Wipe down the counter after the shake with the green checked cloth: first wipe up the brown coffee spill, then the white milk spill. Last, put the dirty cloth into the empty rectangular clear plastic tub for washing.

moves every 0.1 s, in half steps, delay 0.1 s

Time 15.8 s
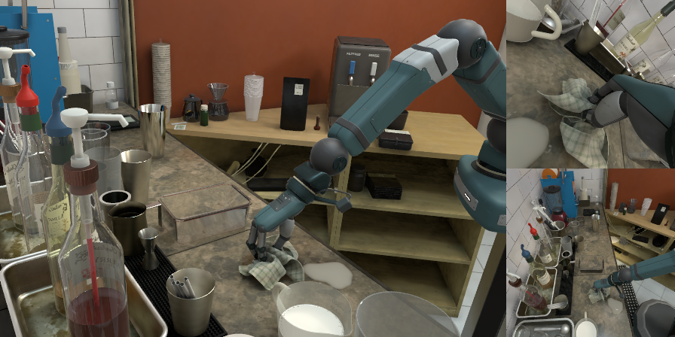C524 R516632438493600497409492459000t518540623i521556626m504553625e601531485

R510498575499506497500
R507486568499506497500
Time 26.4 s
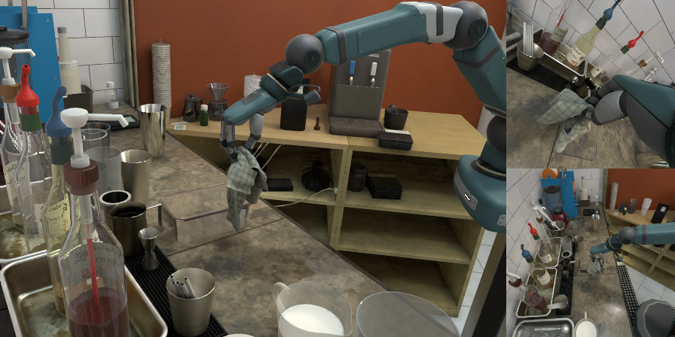C524 R493586458493600499404493473000t521541624i522556627m507548624e601527495

R400500569497510501500
R416500558499508502500
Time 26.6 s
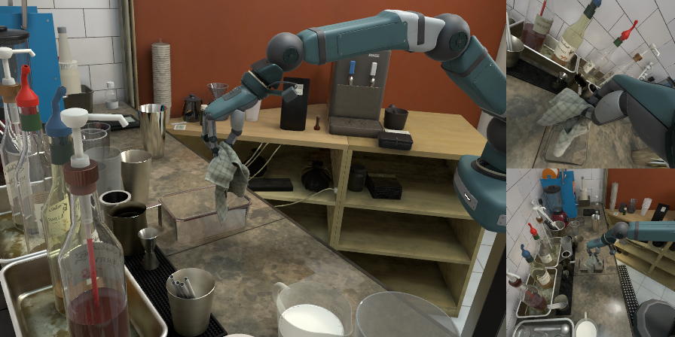C524 R484586464493600499403493478000t521541624i522556627m507548624e594535496

R435498547499504502500
R457496530499502502500
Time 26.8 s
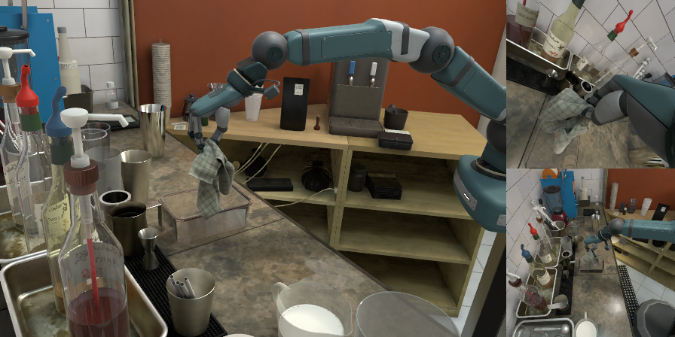C524 R479587468493600499402493480000t521541624i522556627m507548624e590541497

hold
hold
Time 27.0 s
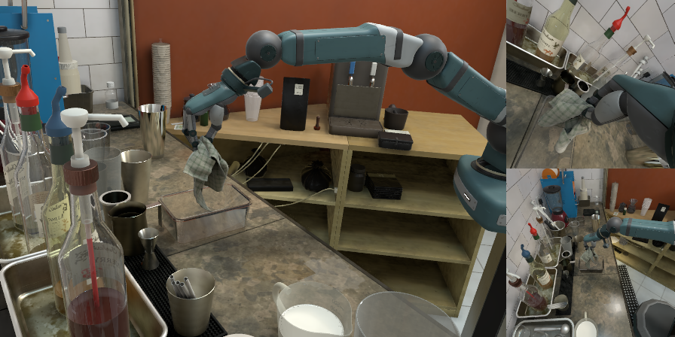C524 R477586469493600499402493480000t521541624i522556627m507548624e589542497

hold
hold
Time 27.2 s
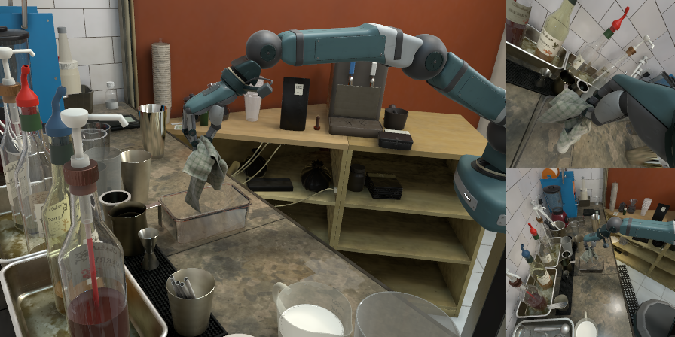C524 R478586469492600499402492480000t521541624i522556627m507548624e589542497

hold
hold
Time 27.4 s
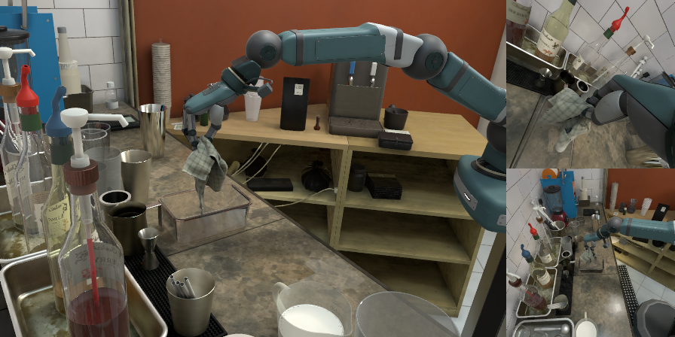C524 R478586469492600499402492480000t521541624i522556627m507548624e589542497

hold
hold
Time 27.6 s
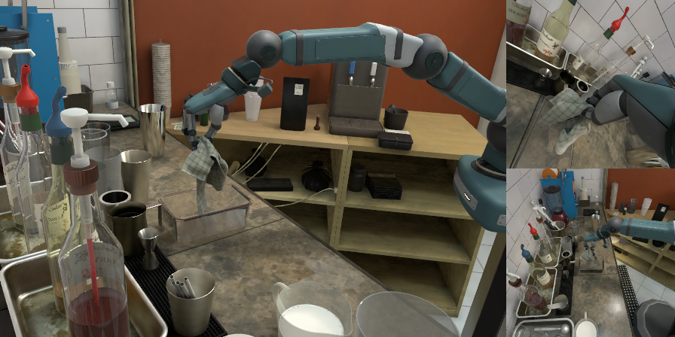C524 R478586469492600499402492480000t521541624i522556627m507548624e589542497

hold
hold
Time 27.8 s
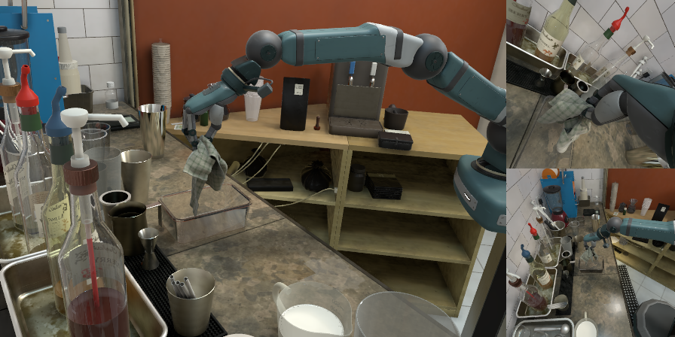C524 R478586469492600499402492480000t521541624i522556627m507548624e589542497

hold
hold
